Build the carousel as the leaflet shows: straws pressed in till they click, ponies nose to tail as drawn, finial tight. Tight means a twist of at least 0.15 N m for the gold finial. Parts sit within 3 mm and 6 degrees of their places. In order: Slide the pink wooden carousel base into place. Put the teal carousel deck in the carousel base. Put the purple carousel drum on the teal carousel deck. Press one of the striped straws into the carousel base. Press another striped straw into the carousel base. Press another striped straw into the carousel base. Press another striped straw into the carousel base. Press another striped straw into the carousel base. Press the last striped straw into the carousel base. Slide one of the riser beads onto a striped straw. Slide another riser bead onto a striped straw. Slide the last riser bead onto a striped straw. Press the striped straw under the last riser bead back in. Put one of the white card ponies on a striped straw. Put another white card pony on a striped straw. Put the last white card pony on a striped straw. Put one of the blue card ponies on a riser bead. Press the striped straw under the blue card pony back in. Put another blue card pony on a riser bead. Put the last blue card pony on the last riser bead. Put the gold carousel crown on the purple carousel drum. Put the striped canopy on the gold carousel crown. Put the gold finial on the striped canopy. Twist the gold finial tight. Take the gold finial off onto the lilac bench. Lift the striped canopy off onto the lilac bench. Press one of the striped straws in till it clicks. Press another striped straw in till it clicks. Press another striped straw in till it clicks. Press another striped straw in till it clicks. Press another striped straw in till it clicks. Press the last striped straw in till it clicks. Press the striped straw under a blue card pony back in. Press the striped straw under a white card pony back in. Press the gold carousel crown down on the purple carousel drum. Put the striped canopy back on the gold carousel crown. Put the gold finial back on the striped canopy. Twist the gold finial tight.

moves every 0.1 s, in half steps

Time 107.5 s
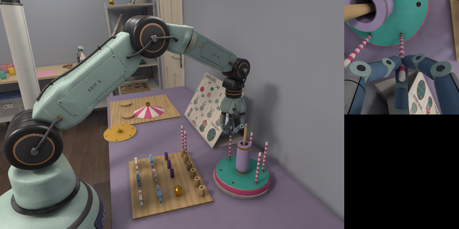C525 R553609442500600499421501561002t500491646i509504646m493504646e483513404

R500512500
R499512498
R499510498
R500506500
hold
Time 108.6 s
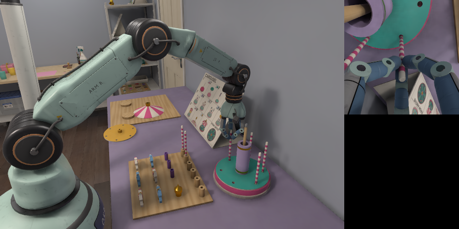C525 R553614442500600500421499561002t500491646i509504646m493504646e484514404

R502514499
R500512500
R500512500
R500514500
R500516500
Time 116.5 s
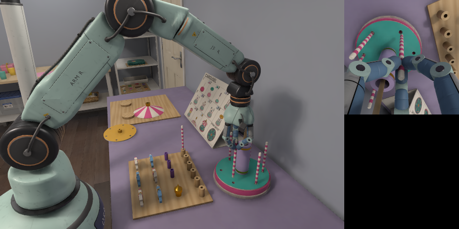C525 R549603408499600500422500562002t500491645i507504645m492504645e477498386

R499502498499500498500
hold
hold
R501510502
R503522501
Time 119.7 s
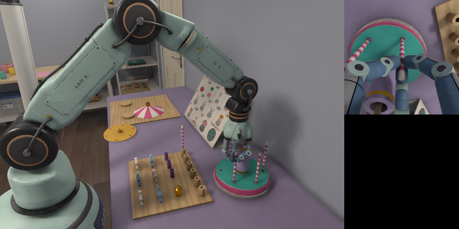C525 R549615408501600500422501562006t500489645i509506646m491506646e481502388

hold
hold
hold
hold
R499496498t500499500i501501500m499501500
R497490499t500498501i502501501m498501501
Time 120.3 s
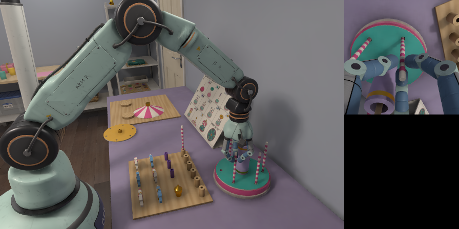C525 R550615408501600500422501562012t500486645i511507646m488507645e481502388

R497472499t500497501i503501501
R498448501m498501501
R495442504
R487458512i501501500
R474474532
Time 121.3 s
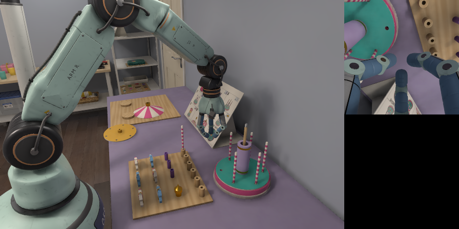C525 R529603433501600500420501560017t500483646i514509646m485508646e467492395

R419504604501498502500
R420500602501498502500
R424498594501496502500
R428498583
R442502565
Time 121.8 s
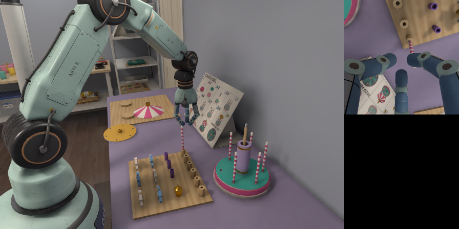C525 R509603458501600499419501559017t500483646i514509646m485508646e459492406

R465508540
R482508520
R495504509
hold
R500500500
hold
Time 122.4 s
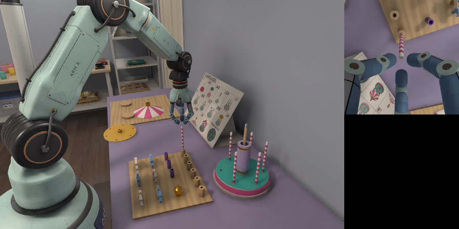C525 R505604462500600500419500559017t500483646i514509646m485508646e458492409

R500506500
R503516501
R503532501
R501548502
R500550500
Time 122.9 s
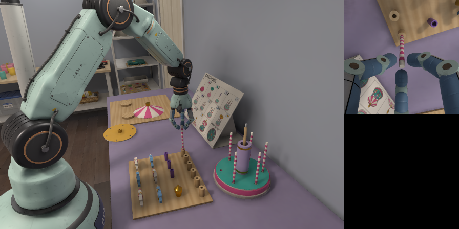C525 R505612463500600500419500559017t500483646i514509646m485508646e460495411

R500538500
R500522500
hold
R500502500
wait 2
Rt500504500i496498500m504498500
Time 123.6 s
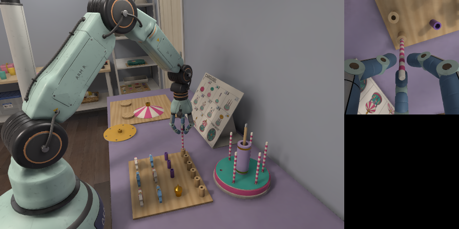C525 R505616463500600500419500559017t500483646i514509646m485508646e462497413

hold
Rt500504500i496497500m504498500
Rt500504500i496497500m504498500
Rt500504500i496497500m504498500
Rt500504500i496498500m504498500
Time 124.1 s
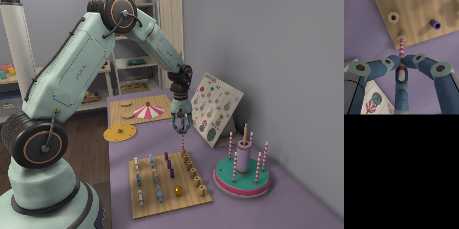C525 R505616463500600500419500559006t500489647i509505647m490506647e462497413

Rt500501500i499499499m501499499
Rt500507496i490494494m510494494
Rt500514492i482489487m518489487
Rt500518488i477487482m523487482
R500494500t500517489i478487483
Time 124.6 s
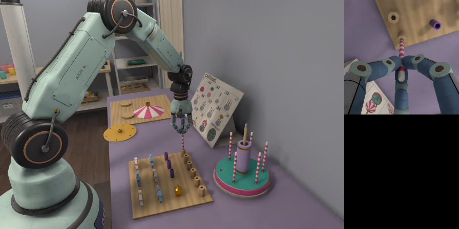C525 R505616463500600500419500559002t500491645i507504646m492504646e462497413

R500482500m522488484
R500464500t500516490
R500446500
R503446497
R508464488
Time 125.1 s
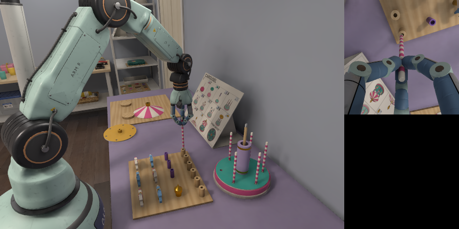C525 R506605462500600500419500559002t500491645i507504646m492504646e459493409

R524482473
R545496456
R564502435
R578502421
R586498413
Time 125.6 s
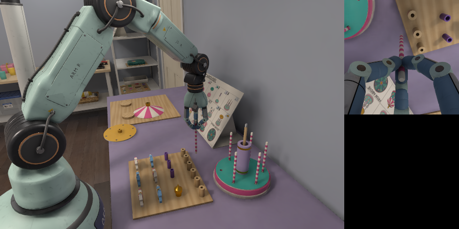C525 R521604446500600500419500559002t500491645i507504646m492504646e463493403

R587496413
R581494417
R572494427
R555496445
R537500463
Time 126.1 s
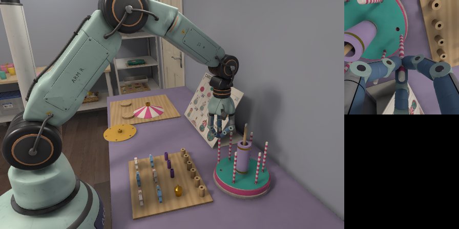C525 R540603427500600500419500559002t500491645i507504646m492504646e472496395

R518500480
hold
hold
hold
hold
R501506502
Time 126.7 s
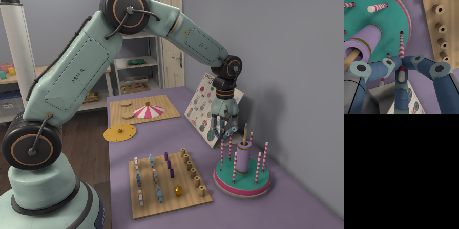C525 R541603426500600500419500559002t500491645i507504646m492504646e473497394

R499514503
R498520501
R498524501
R498522501
R500518500
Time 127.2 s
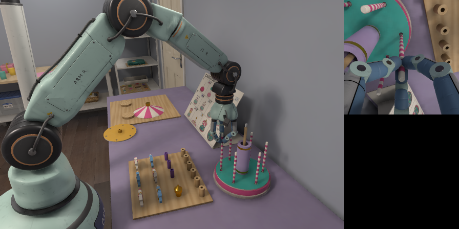C525 R541608426500600500419500559002t500491645i507504646m492504646e475499395

R500514500
R500512500
R500510500
R500510500
hold
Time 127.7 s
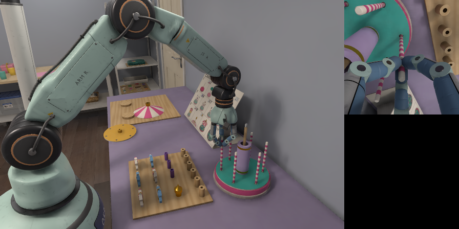C525 R541611426500600500419500559002t500491645i507504646m492504646e476500395

hold
hold
R500504500
R500508500
R502512499
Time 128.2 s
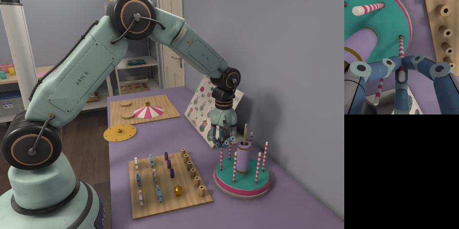C525 R541612426500600500419500559002t500491645i507504646m492504646e476500395

R502514499501500502500
R502514499
R500514500
R500514500
R498514501
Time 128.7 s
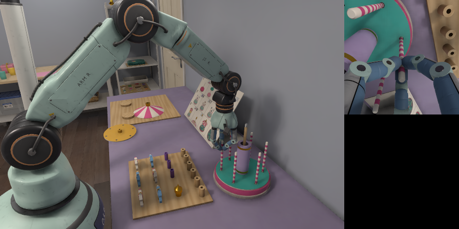C525 R541615426500600500419500559002t500491645i507504645m492504645e478502396

R498516501
R500516500
hold
R498516501
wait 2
R503502501500500500500t500509496i489494493m512494493
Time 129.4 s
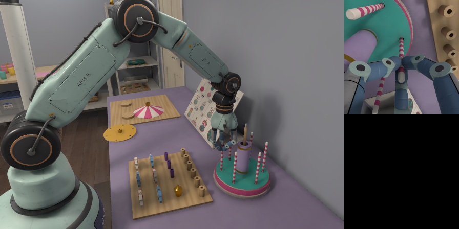C525 R541616426500600500419500559001t500491645i507504645m492504645e478502396

Rt500501500i499500500m501500500
Rt500498500i501501500m498501500
Rt500496500i503502500m496502500
Rt500491500i507504500m492504500
Rt500490500i508505500m492505500
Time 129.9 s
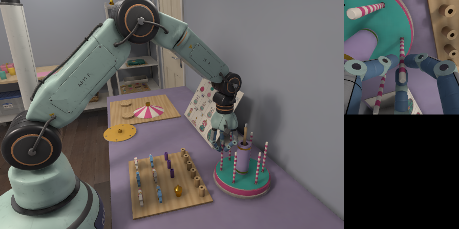C525 R542616426500600500419500559014t500484646i513507646m487507645e478502396

Rt500494501m494504501
Ri503502501m497502501
R498496501
R496488502498500501500
R496470502
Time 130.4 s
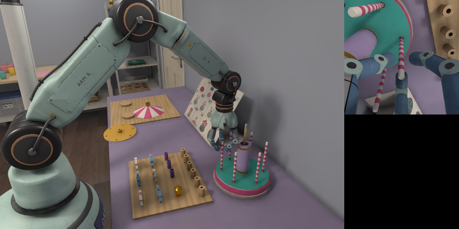C525 R541614426500600500419500559024t500480647i517510647m483510646e478502396

R500446500
R494440496
R484460492
R462490487500504500500
R434520486500506500500
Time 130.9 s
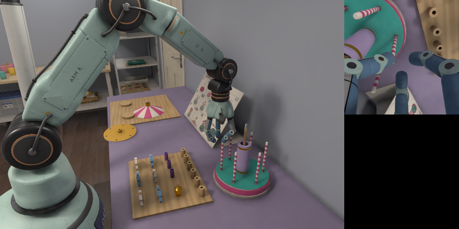C525 R537605425500600500420500560024t500480647i517510647m483510646e471495393

R408546492500508500500
R396566506502508499500
R395576519502510499500
R395582523500512500500
R398576520499510503500
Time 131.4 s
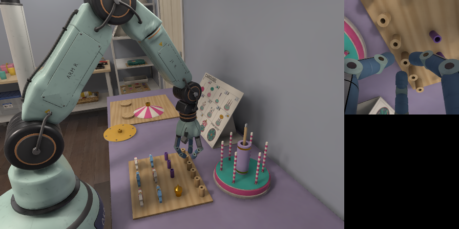C525 R508624427501600500426501567024t500480647i517510647m483510646e465491397

R407566510499508503500
R425550500501506502500
R449534497500504500500
R471518499
R489506500
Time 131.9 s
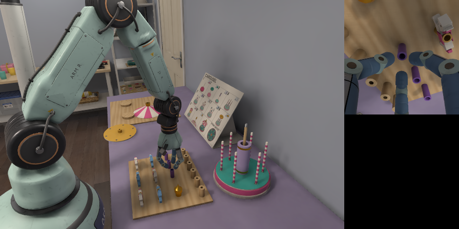C525 R493634428501600500429501570024t500480647i517510647m483510646e464493403

R498500501501500502500
hold
R502500499
hold
R500506500
R500518500
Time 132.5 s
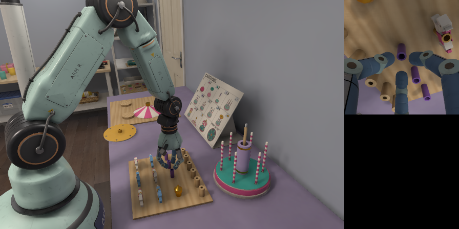C525 R493634428500600500429500570024t500480647i517510647m483510646e465494403

R500526500
R502528499
R500522500
R500510500
hold
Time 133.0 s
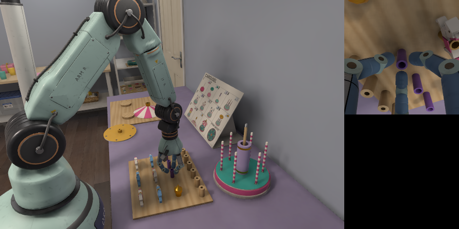C525 R493640428500600500429500570024t500480647i517510647m483510646e468497405

hold
Rt500505500i495497500m504498500
hold
Rt500505500m504498500
Rt500505500i495497500m504497500
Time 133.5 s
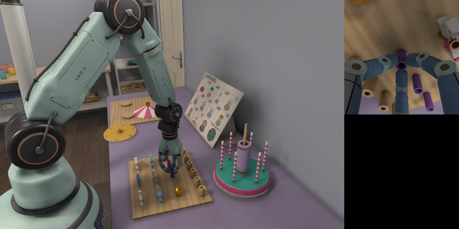C525 R493640428500600500429500570015t500485647i513508647m486508647e468497405

Rt500505500i495497500m504497500
Rt500501500i499499500m501499500
R500500500t500501499i498499498m501499499
R500490500
R500476500
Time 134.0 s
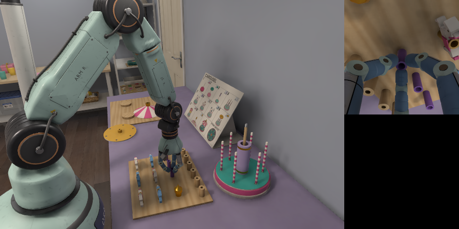C525 R493638427500600500429500570013t500486647i512507647m487508647e467497405

R504464500
R512458504
R533454508
R557450513499500503500
R582440516499498503500
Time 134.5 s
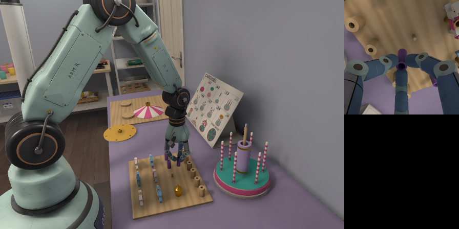C525 R502626430499600500428499570013t500486647i512507647m486508647e464492400

R594434520499498503500
R601428519498496501500
R602430517
R602430517500498500500
R604432518500498500500
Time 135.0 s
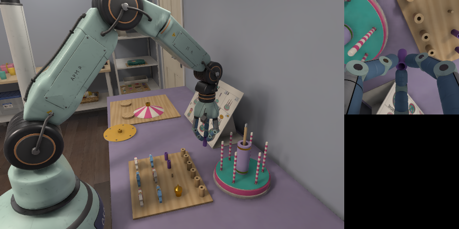C525 R530607435498600499427499568013t500486647i512507647m486508647e469495398

R608436516500498500500
R609442514502498499500
R616454513501498497500
R617470513501498497500
R608494510501498497500
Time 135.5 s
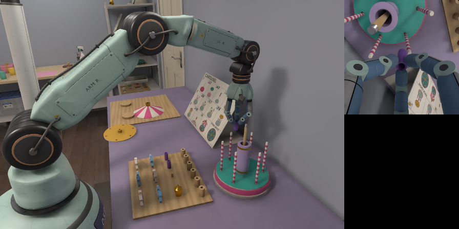C525 R560594438498600499425499566013t500486647i512507647m486508647e483510401

R594512507500498496500
R567516505
R540510503501500497500
R518502501
hold
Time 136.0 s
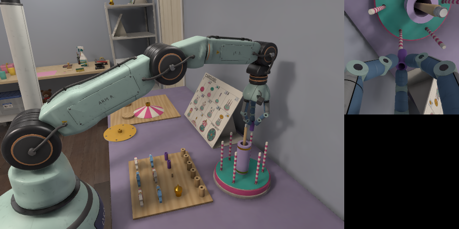C525 R572596439499600500425500566013t500486647i512507647m486508647e494531403

R501500502
hold
hold
R500502500502500495500
R500502500505500491500
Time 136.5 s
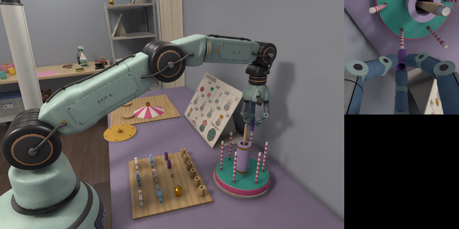C525 R573597439502600501425501566013t500486647i512507647m486508647e493529403

R499504498506500493500
R499506498506500493500
R500506500
R500506500503500497500
R500514500
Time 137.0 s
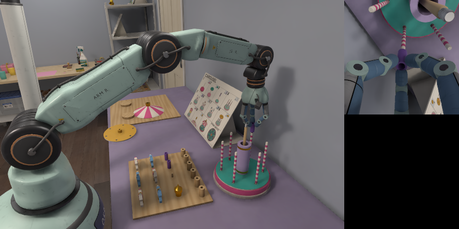C525 R573598439506600505425502566013t500486647i512507647m486508647e491522401

R500520500
R500528500
R500532500
R500534500
R500534500
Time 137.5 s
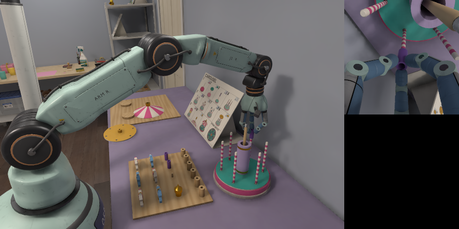C525 R573606439506600505425502566013t500486647i512507647m486508647e491524401

R500536500
R500540500
R500546500
R500552500
R500554500
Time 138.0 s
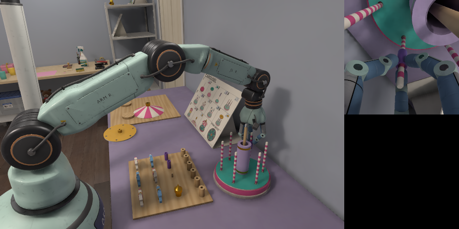C525 R572617439506600505425501566013t500486647i512507647m486508647e493528402

R503554501
R500552500
R500544500
R500532500
R500522500
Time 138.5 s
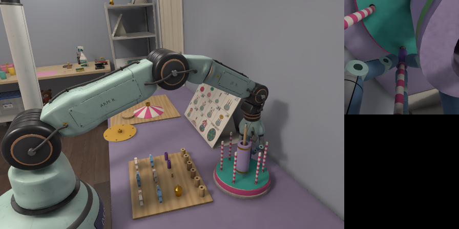C525 R573630439506600505425501566013t500486647i512507647m487508647e495534403

R500512500
hold
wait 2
Rt500501500i499499500m501500500
Rt500501500i500500501m501500500
Rt500498500i502501500m498501500
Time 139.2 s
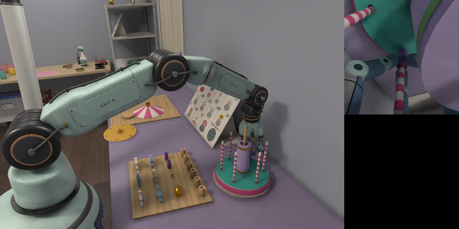C525 R573631439506600505425502566014t500486647i513507647m486508647e496535403

Rt500495500i504502500m496502500
Rt500493499i505503499m495503499
Rt500495500m497502500
Ri502501500
hold
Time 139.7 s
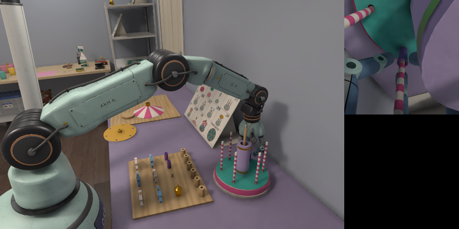C525 R573631439506600505425502566025t500480647i517510647m482510647e496535403

R500492500
R500478500
R500458500
R500436500
R500420500
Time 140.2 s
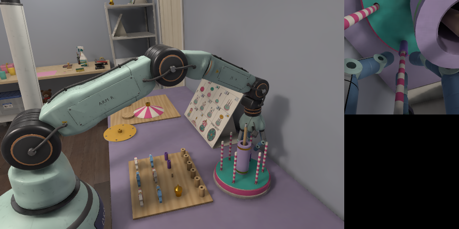C525 R573623439507600505425502566025t500479647i518510647m482510647e494530402

R500414500
R498422501
R498434501
R482448503
R455462507499498503500
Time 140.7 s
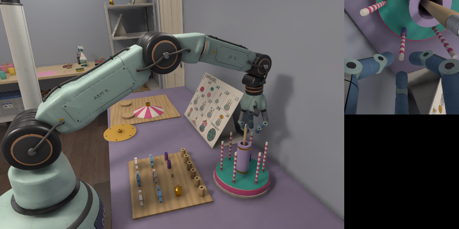C525 R571603439507600505425502566025t500479647i517510647m482510647e490521401

R424474509
R396490510497498503500
R379508510
R376526509497498503500
R377540507497496503500
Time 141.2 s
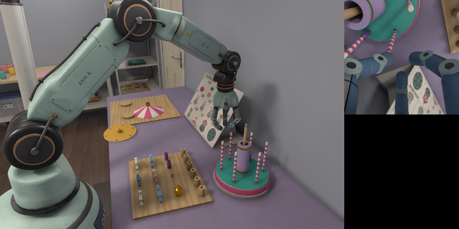C525 R544603442505600503424502565025t500479647i517510647m482510647e474501401

R381550505497496503500
R383558504498496505500
R386564501
R390568500498498505500
R394570500497498503500
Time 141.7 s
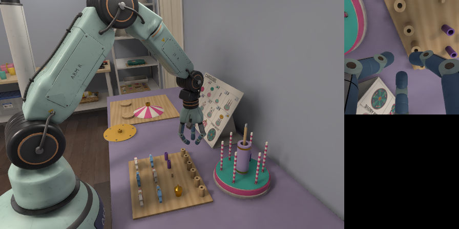C525 R512619443502600502422501562025t500479647i517510647m482510647e464494403

R400570500497498503500
R410562498
R430546498499498503500
R454530497
R476516499
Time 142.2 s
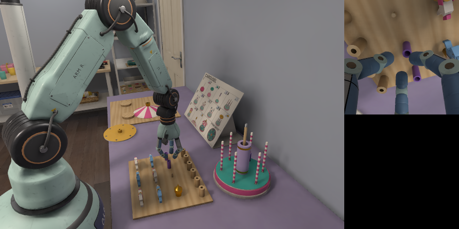C525 R491633442501600500421501561025t500479647i517510647m482510647e462495409

R489506500
R498502501
hold
hold
R500512500
R500524500
